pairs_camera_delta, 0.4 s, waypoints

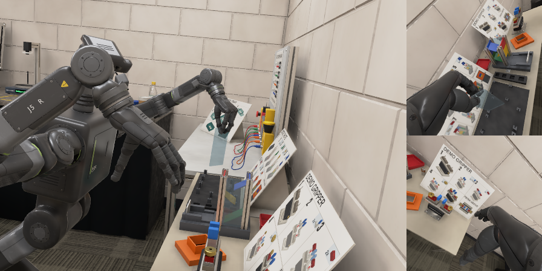R -105 82 684, -10 97 20, 99 12 -8, 96, tips 15 -12 123, 21 106 124, 4 106 125, -13 107 122, -28 104 102. L 73 -21 1429, -9 98 19, -68 -20 71, 0, tips 15 -40 124, 23 -52 126, 6 -54 125, -10 -42 56, -22 -42 51. Base. Camera 524, 10 -97 -20

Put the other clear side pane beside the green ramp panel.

R: position x=+1 y=+0 z=-1 rotation rx=+0.0 ry=+0.0 rz=-0.1 | L: position x=+34 y=-22 z=-149 rotation rx=-3.5 ry=+26.9 rz=+5.3 grip=+1 thumb thumb_x=+1 thumb_y=-11 thumb_z=-4 index index_x=-2 index_y=+7 index_z=-3 middle middle_x=+0 middle_y=+4 middle_z=-3 ring ring_x=+0 ring_y=+1 ring_z=+1 little little_x=+0 little_y=+0 little_z=+0 | base forward=+0 left=+0 turn_left=+0.0
